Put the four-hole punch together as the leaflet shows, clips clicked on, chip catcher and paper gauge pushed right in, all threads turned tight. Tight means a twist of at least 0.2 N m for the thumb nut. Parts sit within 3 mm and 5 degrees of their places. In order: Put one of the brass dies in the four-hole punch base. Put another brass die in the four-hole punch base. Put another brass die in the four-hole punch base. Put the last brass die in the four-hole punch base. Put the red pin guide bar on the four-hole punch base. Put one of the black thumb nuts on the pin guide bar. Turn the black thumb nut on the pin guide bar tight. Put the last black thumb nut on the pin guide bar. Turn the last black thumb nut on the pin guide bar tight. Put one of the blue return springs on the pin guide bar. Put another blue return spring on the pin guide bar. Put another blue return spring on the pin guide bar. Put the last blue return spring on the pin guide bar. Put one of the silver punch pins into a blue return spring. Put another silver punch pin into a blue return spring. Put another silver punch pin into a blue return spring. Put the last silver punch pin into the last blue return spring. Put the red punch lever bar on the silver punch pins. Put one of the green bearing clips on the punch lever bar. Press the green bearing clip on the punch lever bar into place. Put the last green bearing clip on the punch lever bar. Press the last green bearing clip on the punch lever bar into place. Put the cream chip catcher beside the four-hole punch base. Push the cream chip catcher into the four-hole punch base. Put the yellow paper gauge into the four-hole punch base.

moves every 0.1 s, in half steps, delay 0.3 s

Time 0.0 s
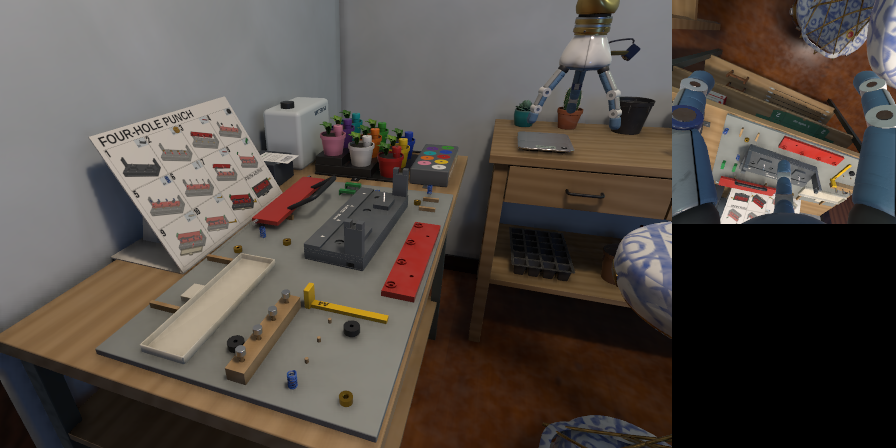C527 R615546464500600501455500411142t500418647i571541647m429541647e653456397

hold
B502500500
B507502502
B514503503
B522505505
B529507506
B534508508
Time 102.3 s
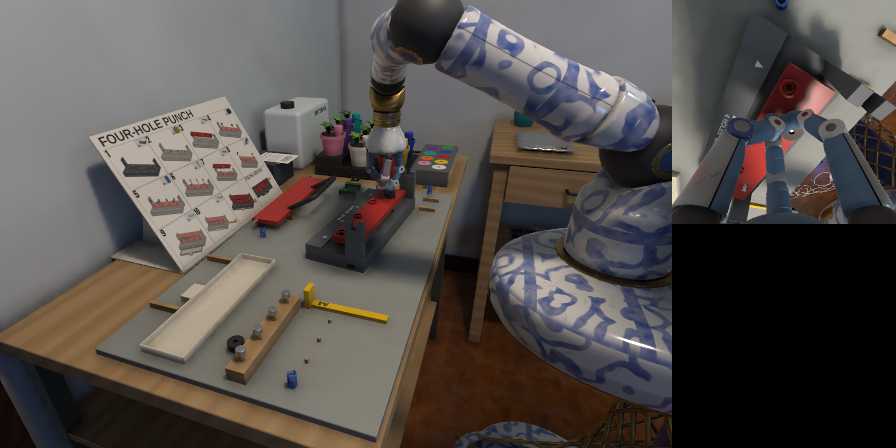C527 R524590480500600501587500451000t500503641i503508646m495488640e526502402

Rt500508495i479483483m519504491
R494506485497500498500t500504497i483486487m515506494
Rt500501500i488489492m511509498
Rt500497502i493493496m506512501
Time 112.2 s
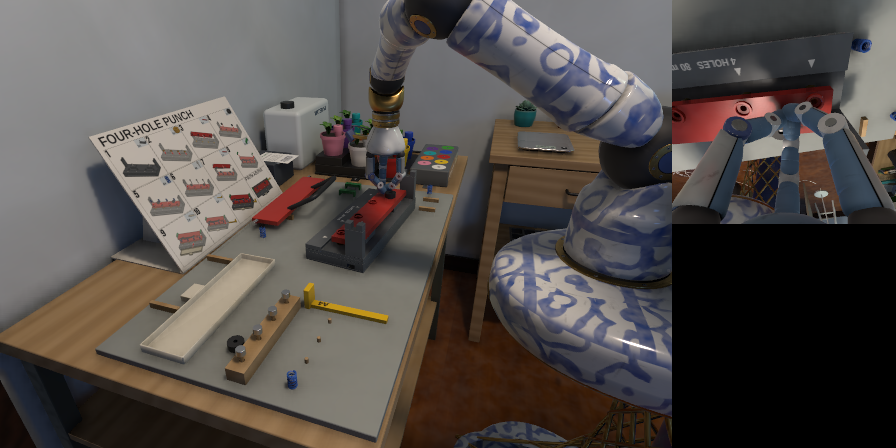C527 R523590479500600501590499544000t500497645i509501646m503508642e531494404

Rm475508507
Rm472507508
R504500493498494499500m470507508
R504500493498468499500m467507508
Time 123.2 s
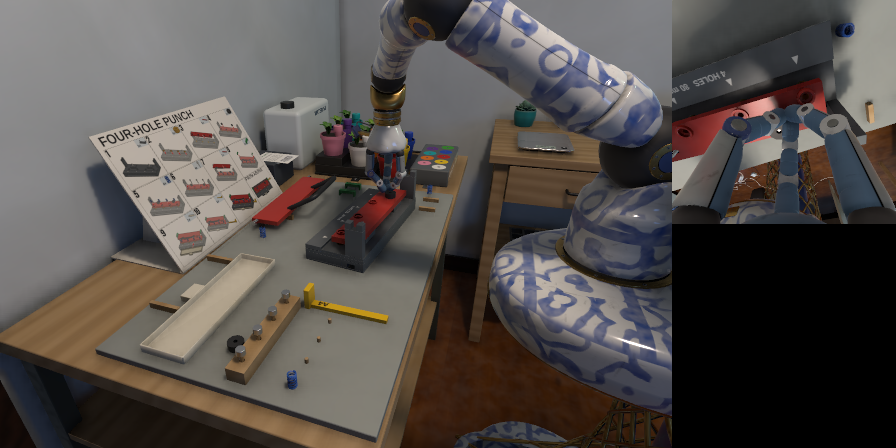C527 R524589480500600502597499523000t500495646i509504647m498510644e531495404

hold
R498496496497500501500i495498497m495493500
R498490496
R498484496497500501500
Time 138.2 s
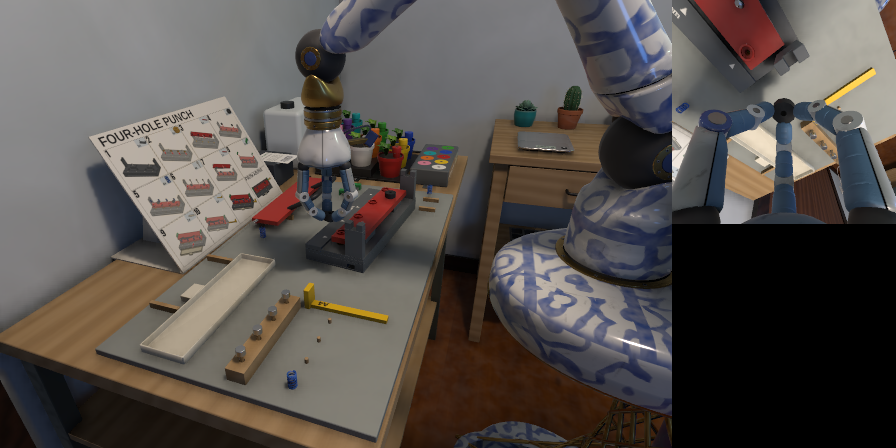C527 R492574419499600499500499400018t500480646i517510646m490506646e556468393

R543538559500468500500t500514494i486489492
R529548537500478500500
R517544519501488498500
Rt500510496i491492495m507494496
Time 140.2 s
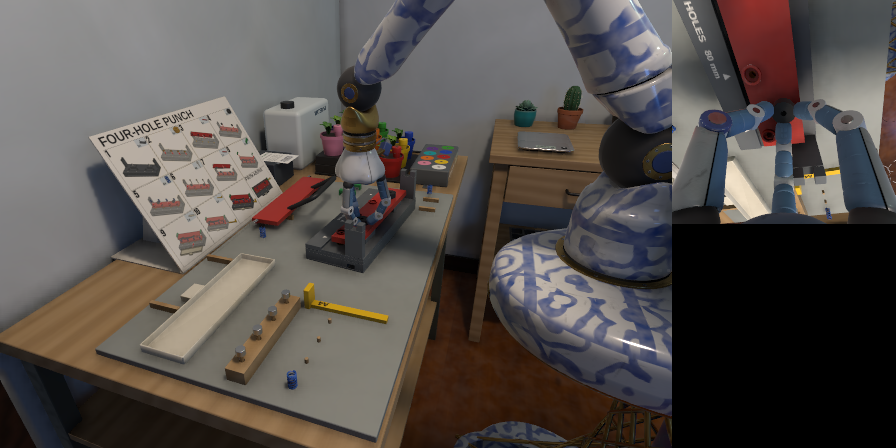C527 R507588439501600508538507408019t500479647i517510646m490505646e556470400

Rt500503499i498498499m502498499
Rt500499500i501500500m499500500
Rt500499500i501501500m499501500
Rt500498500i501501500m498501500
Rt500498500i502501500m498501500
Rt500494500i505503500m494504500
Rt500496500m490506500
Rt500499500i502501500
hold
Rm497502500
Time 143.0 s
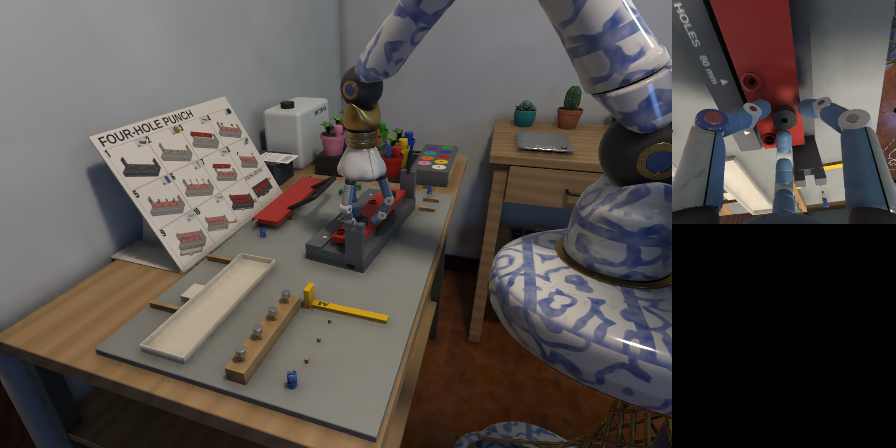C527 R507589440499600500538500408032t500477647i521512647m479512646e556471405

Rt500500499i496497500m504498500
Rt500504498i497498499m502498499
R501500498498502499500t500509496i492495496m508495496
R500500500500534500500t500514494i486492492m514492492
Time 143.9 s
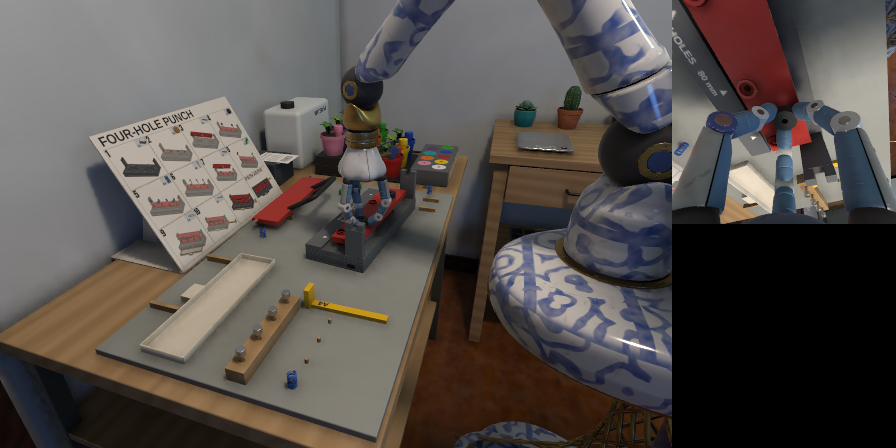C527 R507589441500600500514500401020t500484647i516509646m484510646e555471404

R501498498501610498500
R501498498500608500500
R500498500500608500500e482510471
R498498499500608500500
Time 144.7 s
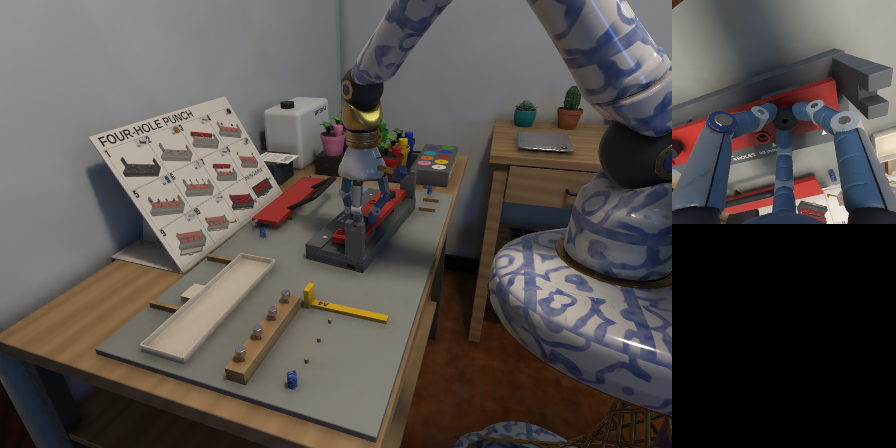C527 R508589441500600500401500487019t500484647i516509646m484509646e548474393

R500498500501608498500
R499498502501608498500
R499498502502606501500i484491491m514490492e479520468
R499498502502608501500
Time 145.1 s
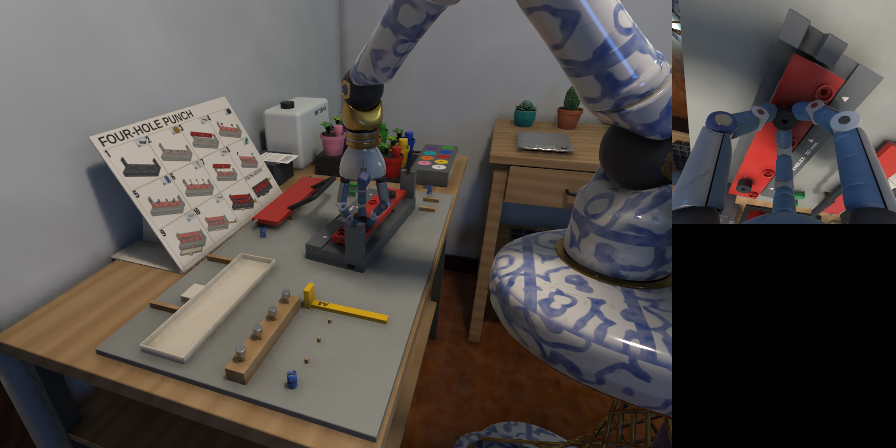C527 R508589440500600499421500561019t500483647i516509646m484509646e544477387

R499498502501608498500
R499498502501608498500
R499498502500608500500e478528469
R501498503500606500500
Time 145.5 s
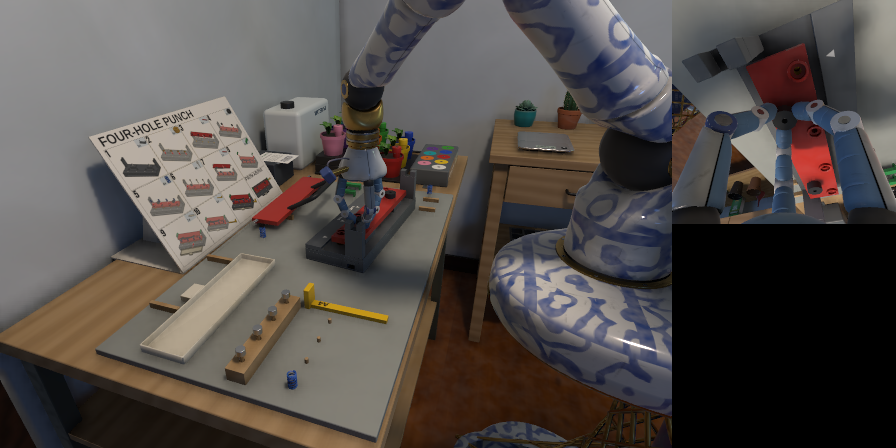C527 R508589440500600500487500599019t500483647i516509646m484509646e540482381

R501498503501606498500
R501498503501608498500
R501498503501608498500e481534473
R501496503501608498500
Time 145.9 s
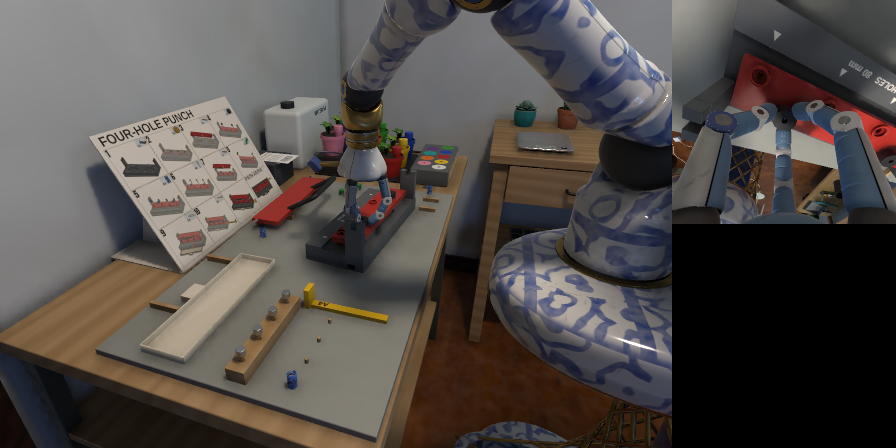C527 R508589440500600499561501579019t500483647i516509646m484509646e535487375

R501496503501610498500
R502498501500604500500e484532479
R502496501500572500500
R502496501500532500500
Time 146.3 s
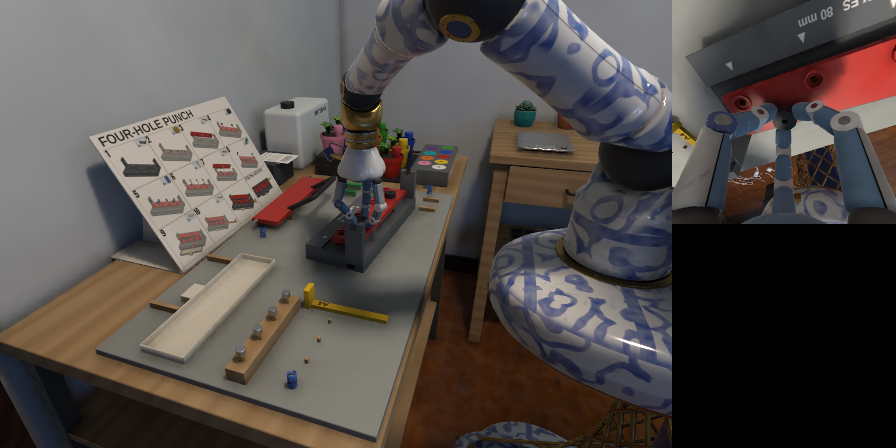C527 R507589440500600499599500513019t500483647i516509646m484509646e531494370

hold
hold
R502496501501498498500t500508496i491494495m509495495
R502496501501494498500t500501499i498499499m502499499
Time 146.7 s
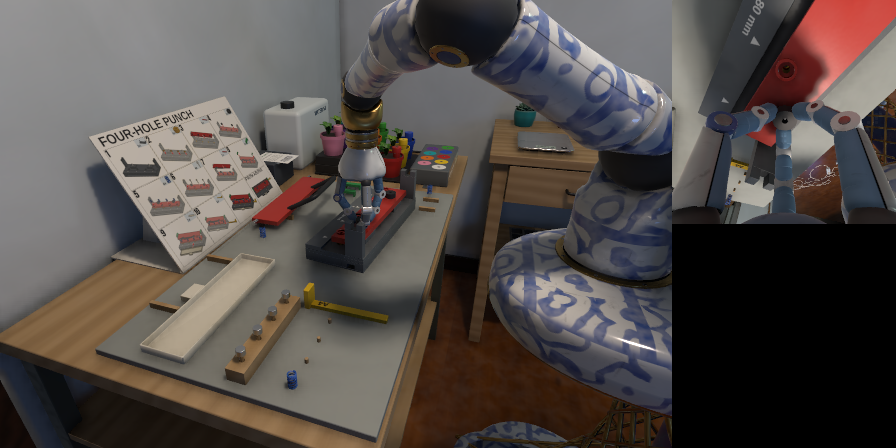C527 R507589440500600499592500462019t500484647i516509646m484509646e529499367

R502498501500488500500t500499500i501500500m499500500
R502500501500474500500t500499500i501501500m499501500
R502500501500440500500t500499500i502501500m499501500
R500500500499406502500t500498500i502501500m499501500
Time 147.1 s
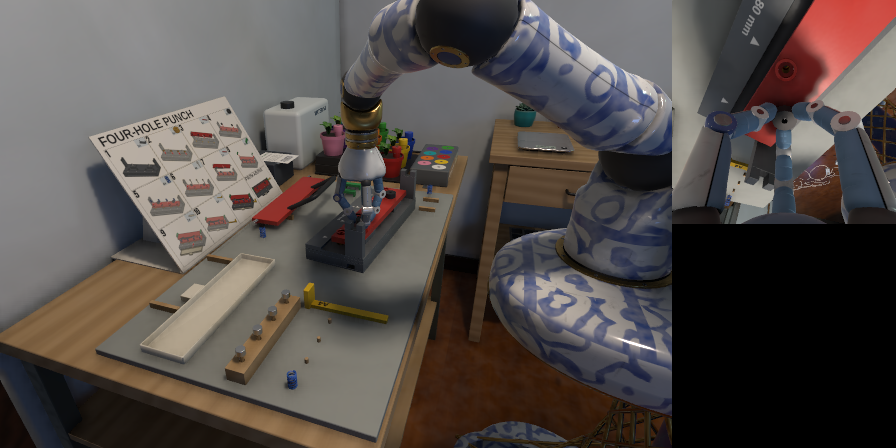C527 R508589440500600500593500463021t500483647i516509646m483509646e529499367

R500500500499390502500t500492500i506503500m495503500e517468519
R500500500500386500500t500491499i505502500m496503500
R501500498500386500500t500495499
R500498500499384502500e522466526
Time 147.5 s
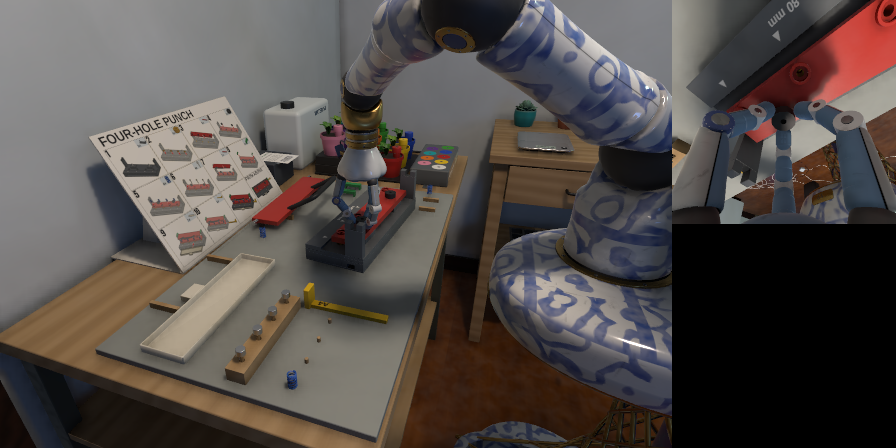C527 R508590441500600500600500503025t500480647i518511647m481510647e531495370

R500498500499386502500t500501500
R500500500499386502500
R500500500500384500500
R500498500500386500500e519476527
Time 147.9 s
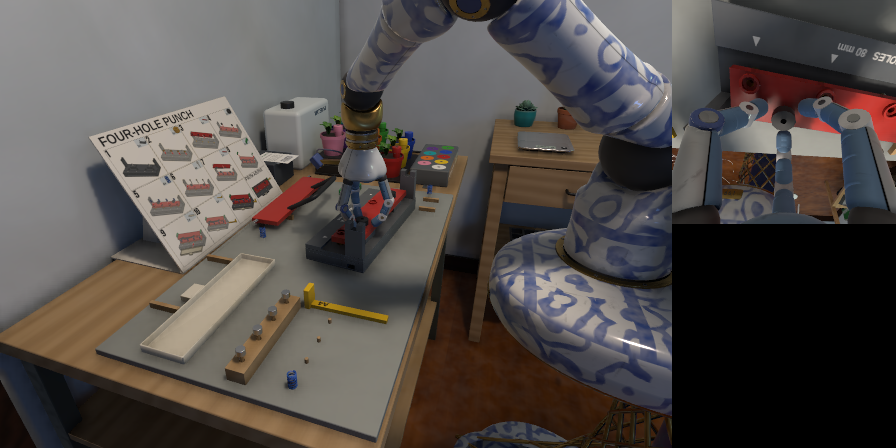C527 R508590440500600500564500576037t500473646i523513647m478513647e535488374

R500498500500386500500
R500500500499386502500
R500500500499384502500
R500498500500386500500e518482529
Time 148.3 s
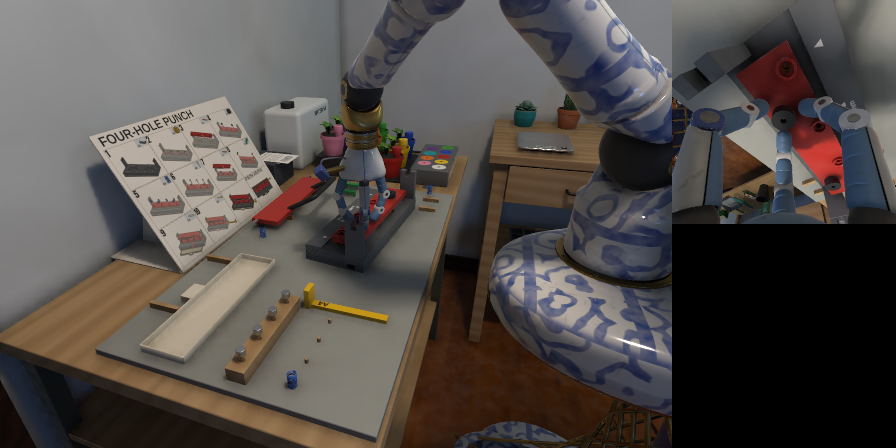C527 R508589440500600500487500599036t500474646i523513647m478513647e540482381

R500498500500388500500
R500500500498388499500
R500500500497386501500
R500500500499386502500e517490526
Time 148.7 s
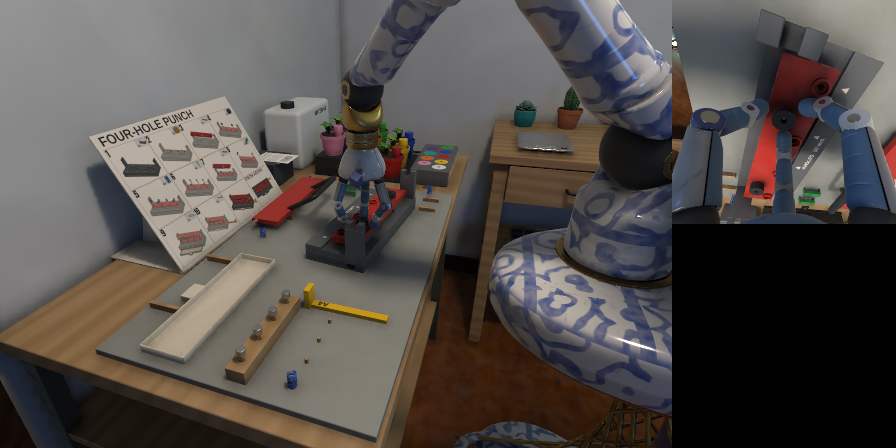C527 R508589441500600500418500557036t500474646i523513647m478513647e544477387

R501498498499388502500
R501500498500386500500
R500500500500384500500
R500500500500384500500
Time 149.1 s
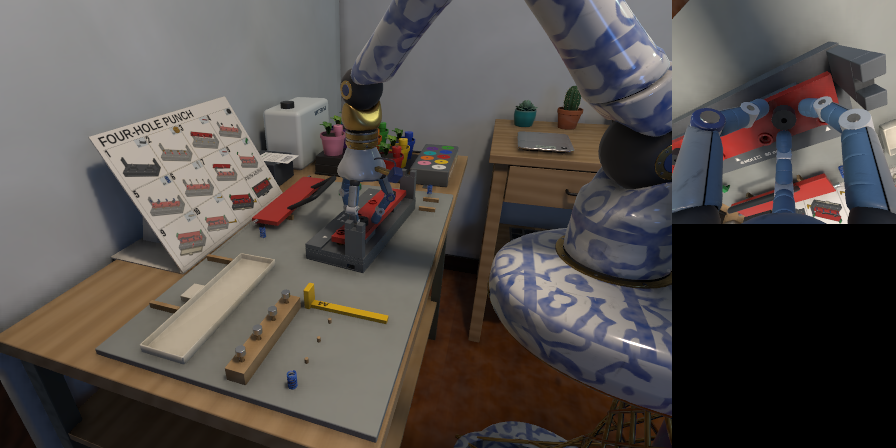C527 R508590441500600500402500478036t500474646i523513647m478513647e548474394

R500498500499386502500
R500498500499386502500e515496522
R500500500500386500500
R500500500500386500500
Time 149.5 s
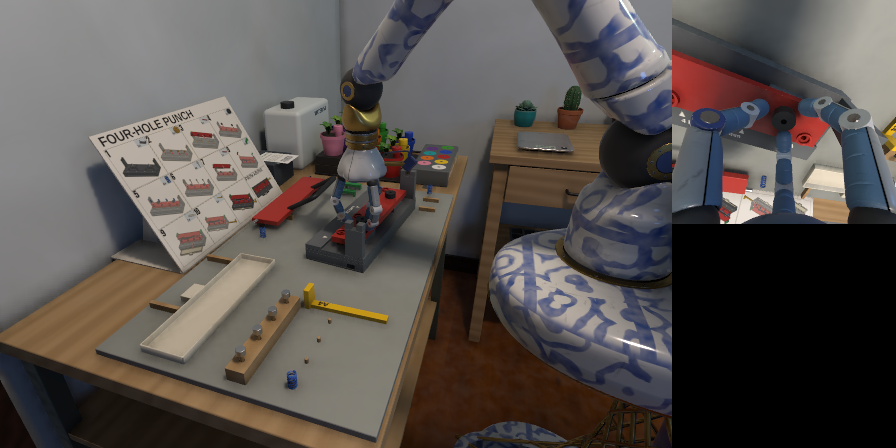C527 R508590440500600500451500413036t500474646i523513647m478513647e552472400

R502500501499386502500
R502500501497394501500e522496538
R500498500500432500500
R500498500500476500500
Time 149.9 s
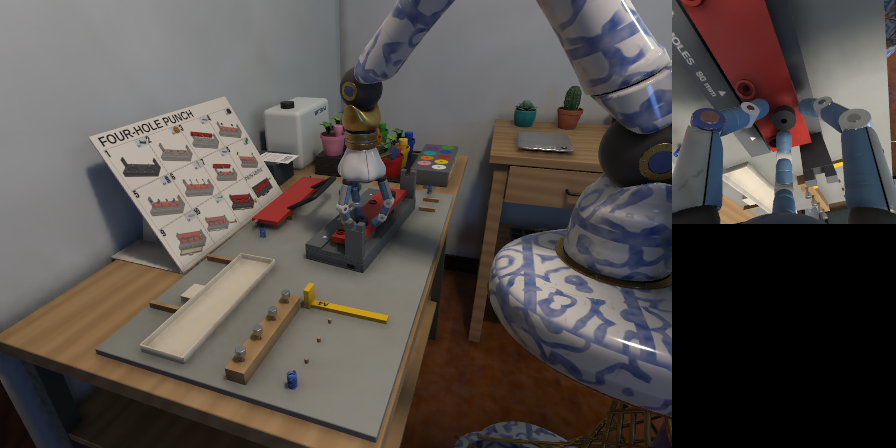C527 R508590440500600500531500405036t500474646i523513647m478513647e555471405

R501500498500496500500
R500500500
Rt500502500i497499500m503498500
Rt500505500i495498500m504497500
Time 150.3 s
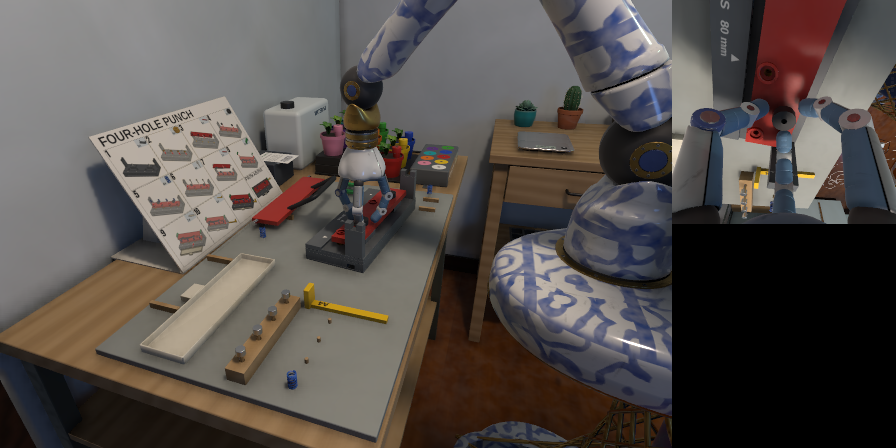C527 R508589440500600500574500433036t500474646i523513647m478513647e558471410

Rm504497500
Rt500505500i496497500m505497500
R500500500t500505500i496497500m505498500
Rt500505500i496497500m505498500
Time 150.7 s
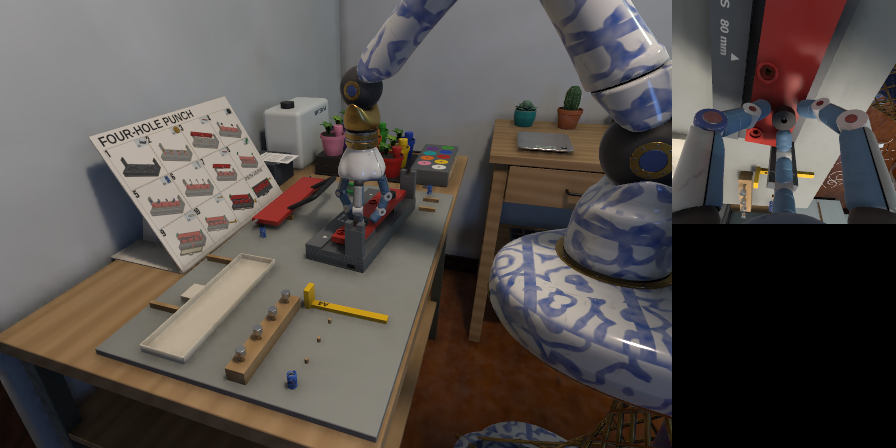C527 R508589440500600500574500433030t500477646i520512647m480511647e558471410

Rt500499500i495498500m501500500
Rt500504498i494497497m506496497
Rt500509495i488493493m512493493
Rt500510496m513493493
R500500500500508500500i489494494e503500506
R500500500500544500500t500508497e503500506
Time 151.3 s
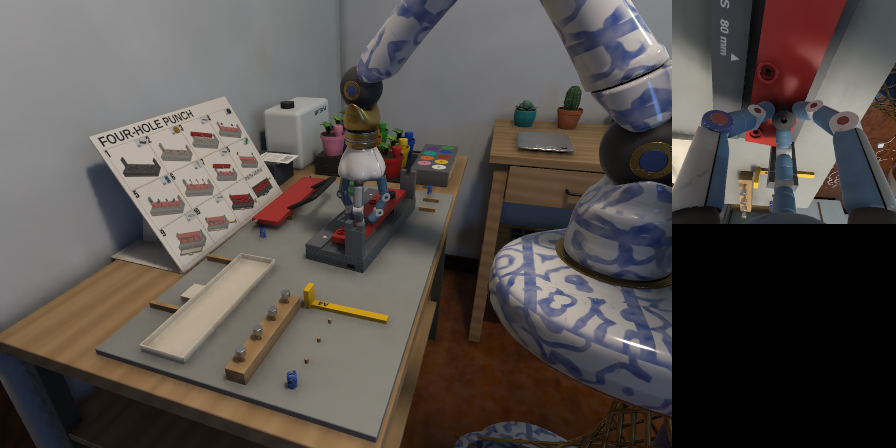C527 R508589440500600500574500433021t500481646i516509647m484509647e558471410

R500500500500584500500
R500498500500606500500i488495494m512492494
R500498500501612498500t500510496i486494493m513491493
R500500500501610498500t500511495i484493492m515490492
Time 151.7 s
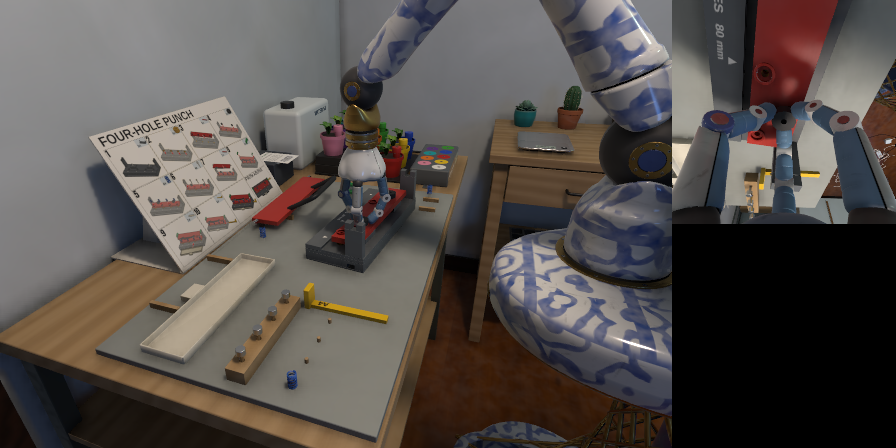C527 R508590440500600500558500419020t500482646i516508646m485509646e558471410

R500500500501610498500t500512495i483493491m516489491
R500498500500610500500
R500498500500608500500m515489491
R500498500501612498500e483504470
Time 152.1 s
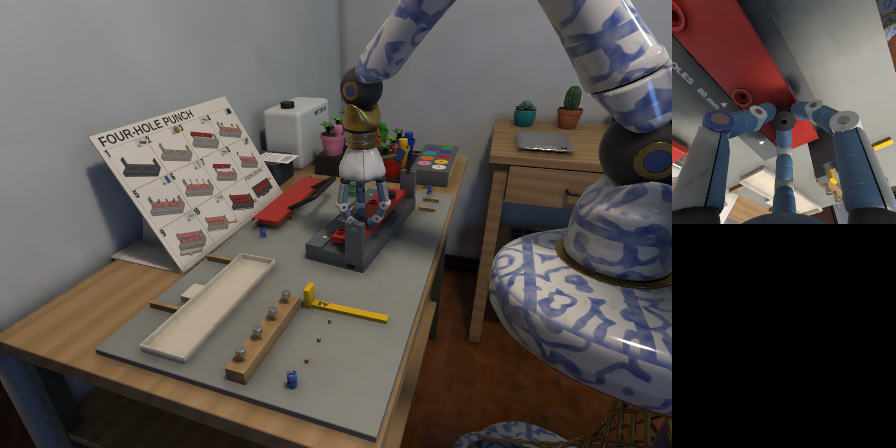C527 R508590440500600500482500402019t500482646i516508646m485509646e556471405

R500500500501612498500
R500500500501612498500
R500498500501610498500
R500498500501610498500
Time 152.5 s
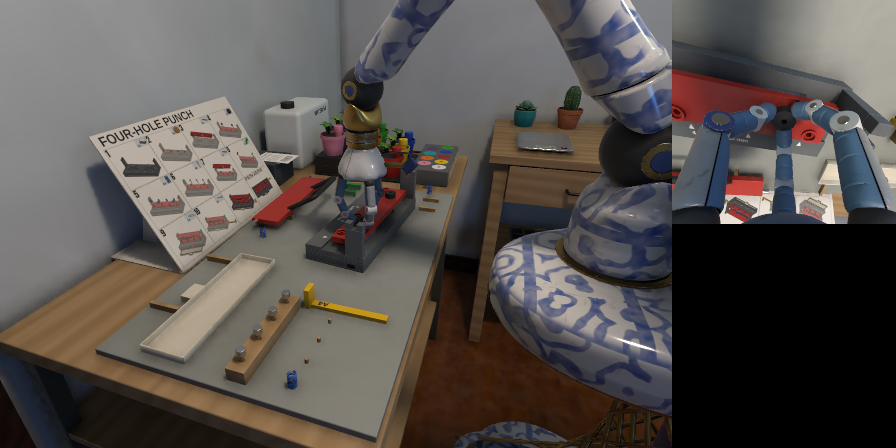C527 R508590440500600499417500444019t500482646i516508646m485509646e552472400

R500498500500610500500e483510470
R502498501500612500500
R500498500501610498500
R502498501501610498500
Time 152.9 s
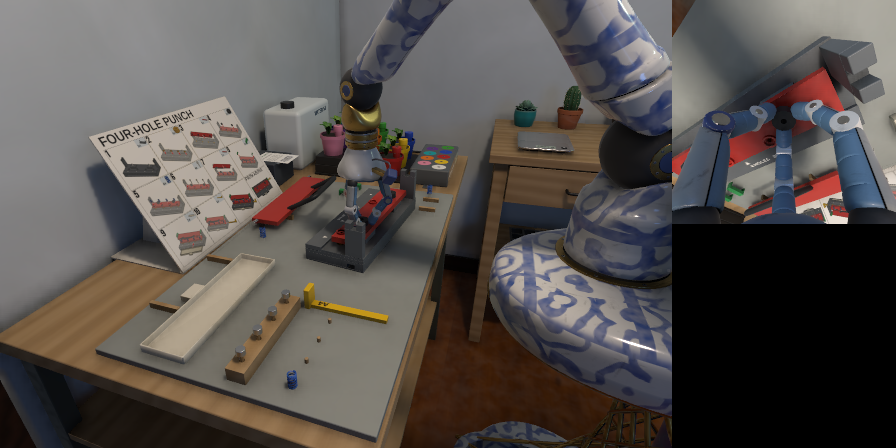C527 R508590440500600500401500511019t500482646i516508646m485509646e550473396

R502498501503610499500i483494491
R502498501503612499500e478516467
R502498501500608500500
R500498500500608500500
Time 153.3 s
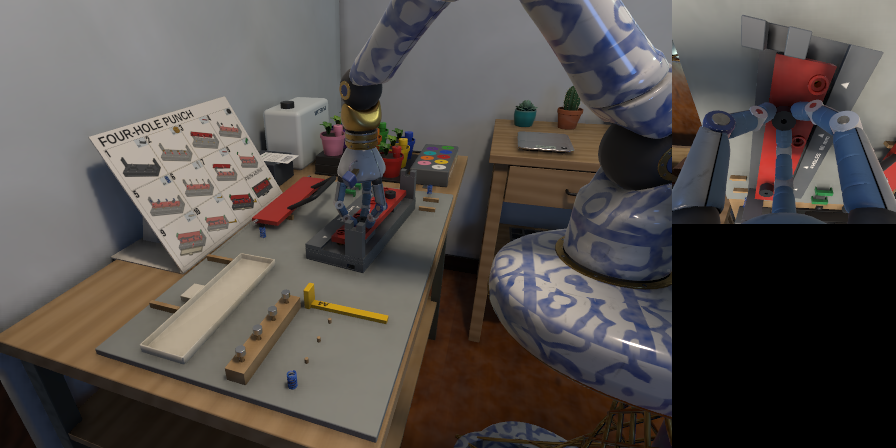C527 R508590440500600499439501579019t500482646i516508646m485509646e546476390

R502498501500612500500
R502498501501612498500e477528464
R502498501501612498500
R500498500501610498500
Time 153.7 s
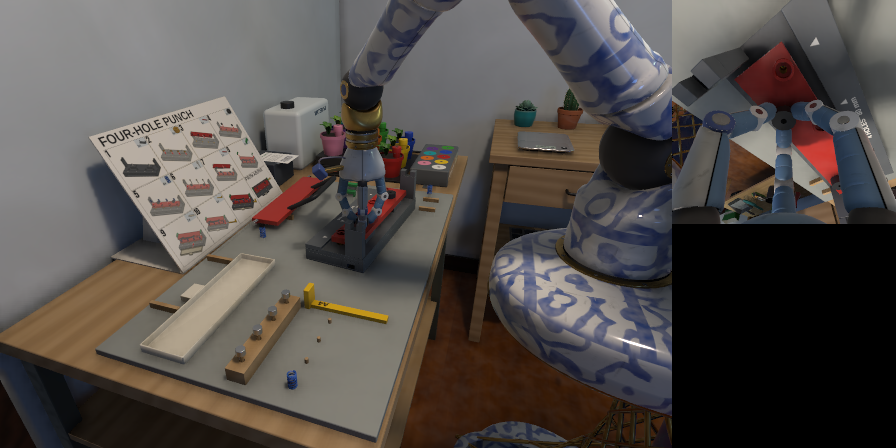C527 R507590440500600499514501599019t500482646i515508646m485509646e542479384

R500498500501608498500
R500498500501612498500
R500498500500610500500e480532470
R500498500500610500500
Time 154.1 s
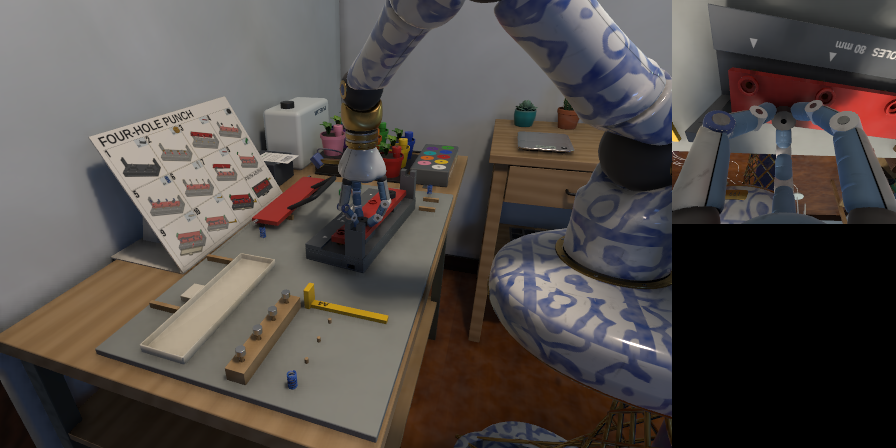C527 R508590440500600499581500558019t500482646i515508646m484508646e537485377

R500498500501604498500
R500498500501564498500
R500498500500526500500
R500498500500504500500
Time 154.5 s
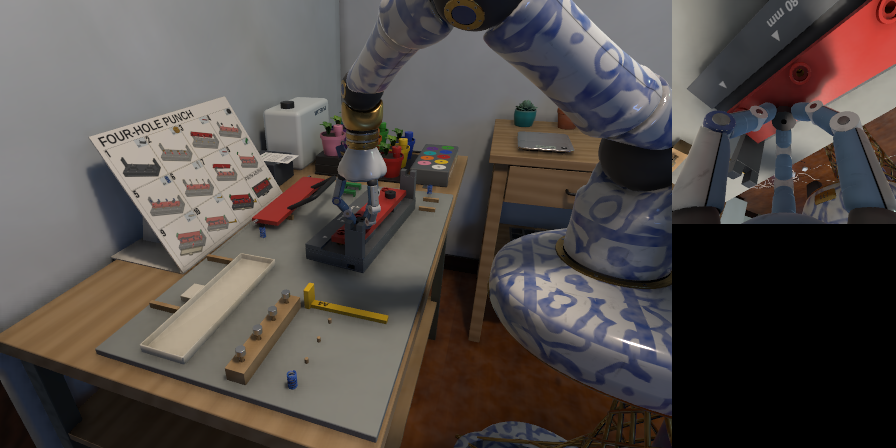C527 R508590440500600499598500481019t500482646i515508646m484509647e532492372

hold
Rt500509496i488495494m512492493
R500498500500498500500t500503499i496498498m504497498
R500498500500494500500t500499500i501500500m499500500
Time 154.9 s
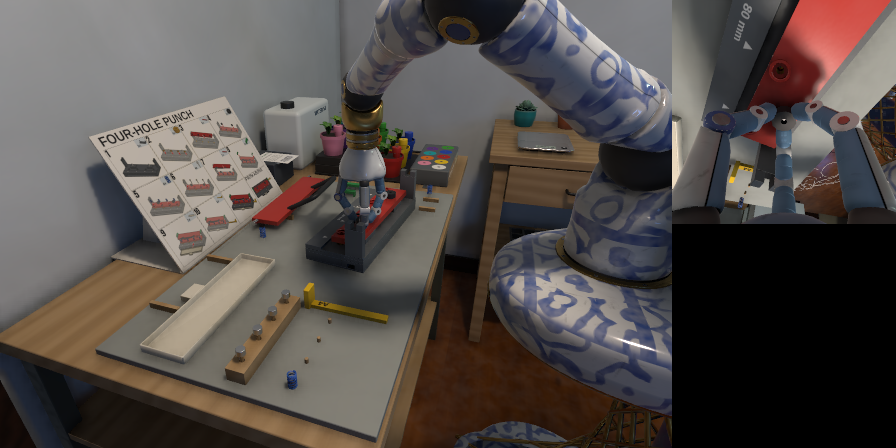C527 R508590440500600499589500454019t500483646i515509646m484509647e531494370

R500498500500488500500t500499500i501500500m499500500
R500500500500476500500t500498500i501501500m499501500
R500500500500442500500t500498500i502501500m499501500e507486508
R502500501500410500500t500494500i505503500m495503500
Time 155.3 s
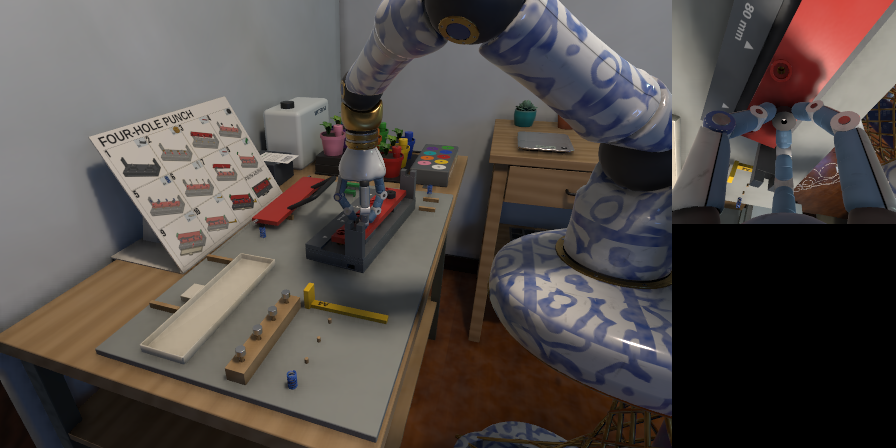C527 R508590440500600500590500456021t500482647i516509646m483509647e531494370

R502500501499396502500t500494500i506503500
R500500500499392502500
R501500498500392500500i502501500e519474522
R501500498500390500500
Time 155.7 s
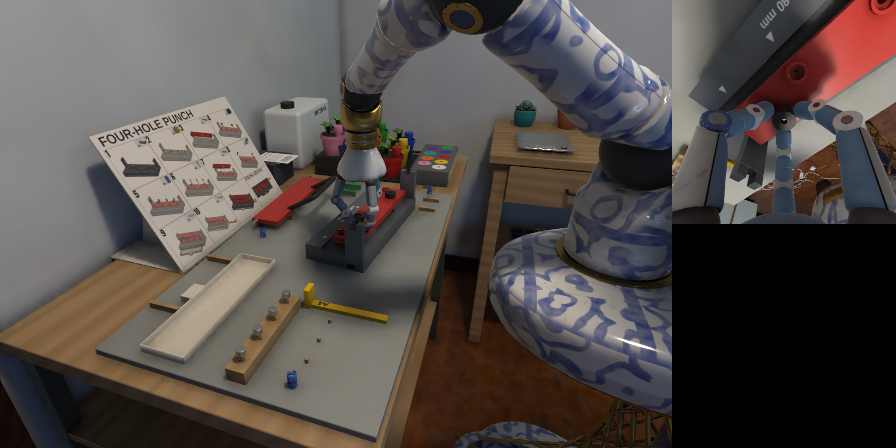C527 R508590440500600500600500493027t500478647i518511647m481511647e533491372

R500498500499392502500
R500498500499392502500
R500498500500392500500e519478527
R500500500500392500500
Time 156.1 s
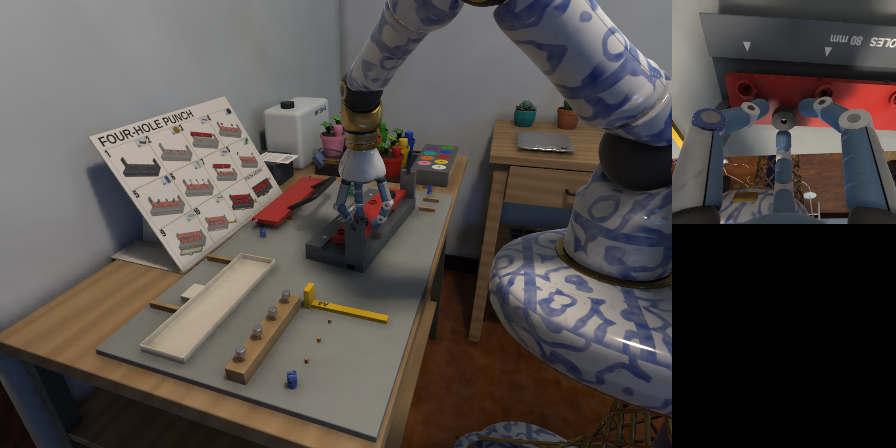C527 R508590440500600500575500566036t500474647i523513647m477513647e537484378

R500500500499392502500
R500500500499390502500
R500498500500392500500e517486526
R500500500500394500500
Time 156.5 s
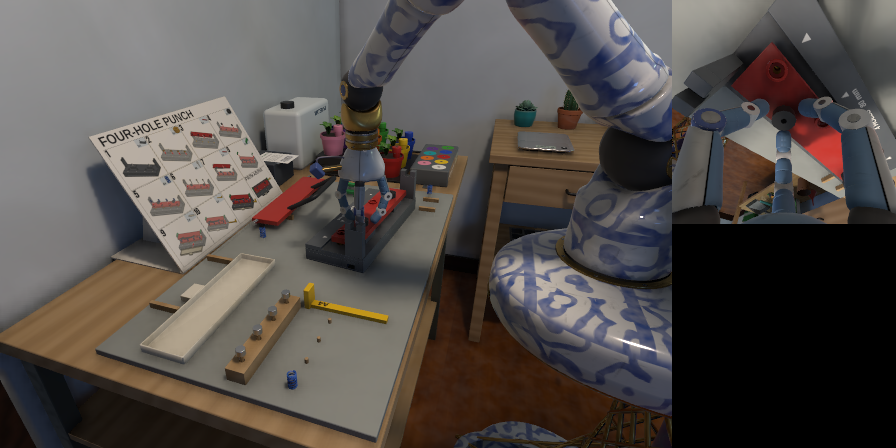C527 R508590440500600500507500600036t500474647i523513647m477513647e542479384

R500500500498394499500
R502500501497392501500
R500498500499392502500
R500498500499392502500e515490522
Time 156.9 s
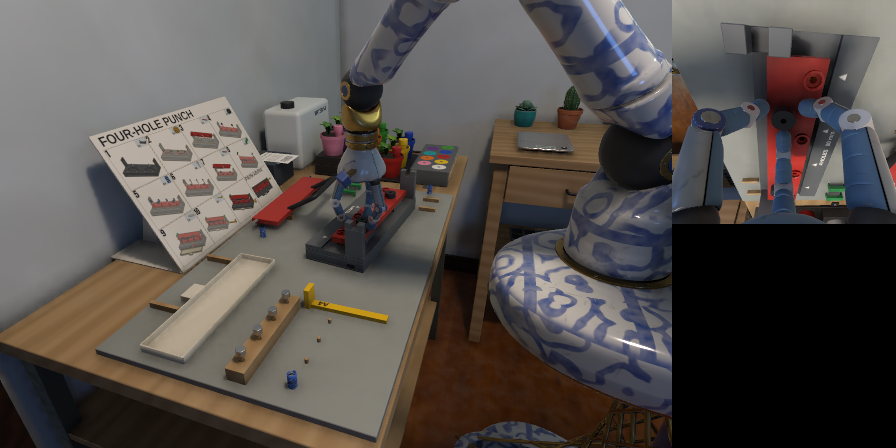C527 R507590440500600500434500575036t500474647i523513647m477513647e546476390

R500498500500392500500
R500500500500392500500
R500500500500394500500
R500500500499392502500
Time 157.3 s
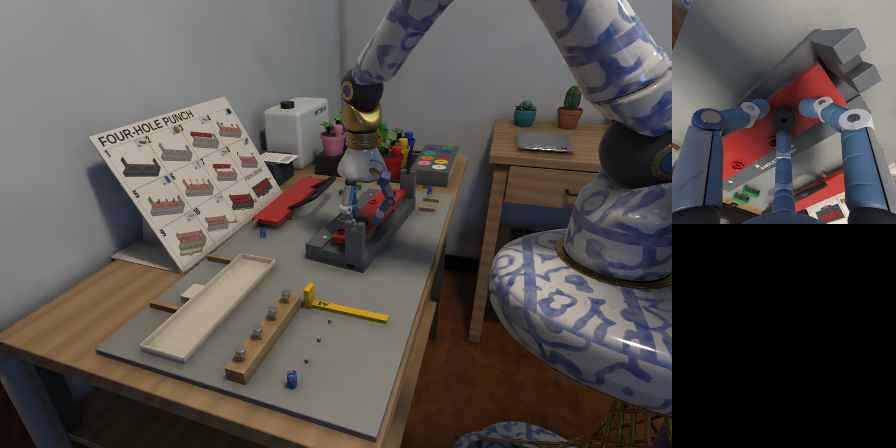C527 R508590441500600500400500505036t500474647i523513647m477513647e550473396

R500500500499392502500
R502500501500392500500
R501500498500394500500e511498518
R500498500500392500500
